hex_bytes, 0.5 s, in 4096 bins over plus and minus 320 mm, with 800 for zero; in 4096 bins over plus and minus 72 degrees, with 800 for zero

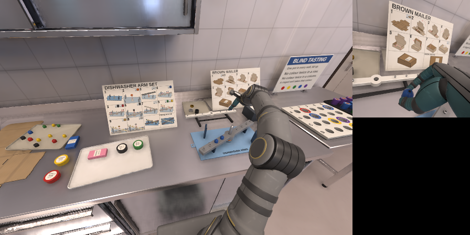R 317 410 629, -35 91 23, 53 -1 85, 7, tips 13 27 104, 13 55 105, 6 38 55. Base. Camera 565, 0 61 80, 100 0 0

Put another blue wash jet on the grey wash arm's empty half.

800800800800800800FFF8008008008008008008008008007FE766800
